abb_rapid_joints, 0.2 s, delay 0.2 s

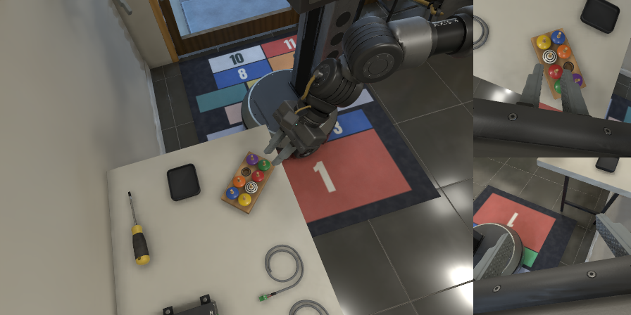R joints 97 26 -86 84 -53 41 -134, 551 -15 232, -23 77 -60, 88 42 20, 110. L joints 53 104 -51 124 -55 -9 -63, 421 578 162, 61 5 -79, 8 -100 -1, 24. Torso joints 649. Camera 568 826 733, -10 -44 -89, -91 40 -9
T_ROB_R: MoveAbsJ [96.6,26.1,-86.3,84.4,-52.9,40.8,-134.1], vmax, fine, tool0;
T_ROB_R: g_MoveTo 110.0;
T_ROB_L: MoveAbsJ [53.2,104.4,-51.0,123.8,-54.6,-9.1,-63.0], vmax, fine, tool0;
T_ROB_L: g_MoveTo 24.0;
Set_torso [648.7];

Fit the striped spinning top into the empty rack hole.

T_ROB_R: MoveAbsJ [96.6,26.2,-86.3,84.5,-52.8,40.7,-134.0], vmax, fine, tool0;
T_ROB_L: MoveAbsJ [54.5,105.3,-50.8,124.6,-55.7,-8.0,-62.5], vmax, fine, tool0;
Set_torso [649.7];
